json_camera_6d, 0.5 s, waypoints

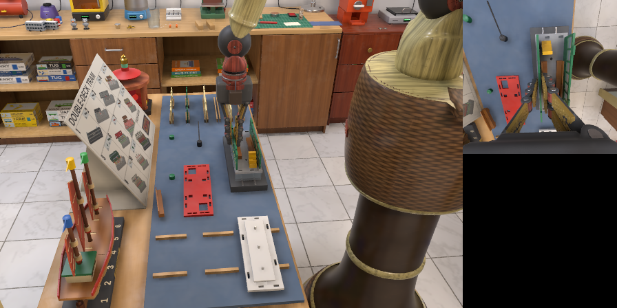R 6 -47 1165, -1 83 56, 100 -5 8, 9. Base. Camera 711, 1 -83 -56
{"arm": {"position": [0.006, -0.047, 1.165], "rotation": [-0.097, -0.563, 0.821, 0.995, -0.049, 0.084], "gripper": 0.009}, "base": [0.000, 0.000, 0.000]}

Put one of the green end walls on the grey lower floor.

{"arm": {"position": [0.007, -0.058, 1.157], "rotation": [-0.097, -0.564, 0.820, 0.995, -0.043, 0.088], "gripper": 0.014}, "base": [0.000, 0.000, 0.000]}
